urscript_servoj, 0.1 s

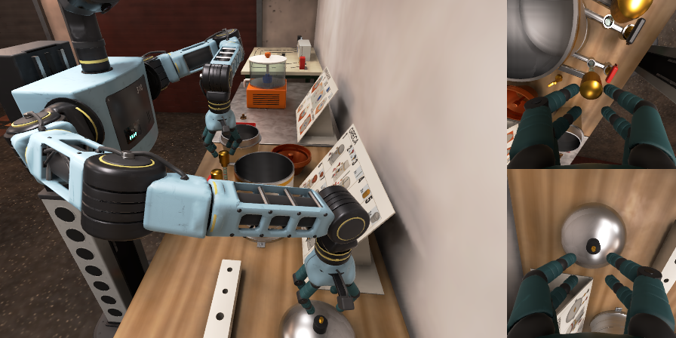R joints 98 39 -117 62 -74 73 10, 589 -315 121, 1 0 -100, -99 -16 -1, 41, tips 19 -29 131, 19 28 131, -19 29 131, -19 -29 131. L joints 107 33 -96 126 -75 91 -68, 320 84 224, -4 11 -99, -93 -36 0, 32, tips 19 24 131, 19 -24 131, -19 -23 130, -19 23 130. Torso joints 653. Base. Camera 492 -646 634, -9 83 -55, 100 10 -2
servoj([1.7128, 0.6769, -2.0480, 1.0880, -1.2869, 1.2751, 0.1788]) # right
rq_move(162) # right
set_thumb([0.019, -0.029, 0.131]) # right
set_index([0.019, 0.028, 0.131]) # right
set_middle([-0.019, 0.029, 0.131]) # right
set_ring([-0.019, -0.029, 0.131]) # right
servoj([1.8610, 0.5820, -1.6830, 2.1995, -1.3028, 1.5822, -1.1850]) # left
rq_move(181) # left
set_thumb([0.019, 0.024, 0.131]) # left
set_index([0.019, -0.024, 0.131]) # left
set_middle([-0.019, -0.023, 0.130]) # left
set_ring([-0.019, 0.023, 0.130]) # left
set_torso([0.653])
set_base([0.000, 0.000, 0.0000])

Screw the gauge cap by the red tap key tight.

servoj([1.7138, 0.6772, -2.0479, 1.0883, -1.2868, 1.2760, 0.1789]) # right
set_index([0.019, 0.029, 0.131]) # right
servoj([1.8879, 0.5921, -1.7104, 2.1939, -1.2343, 1.5212, -0.6042]) # left
set_thumb([0.019, 0.025, 0.131]) # left
set_middle([-0.019, -0.024, 0.131]) # left
set_ring([-0.019, 0.024, 0.131]) # left
set_base([0.000, 0.000, -0.0002])
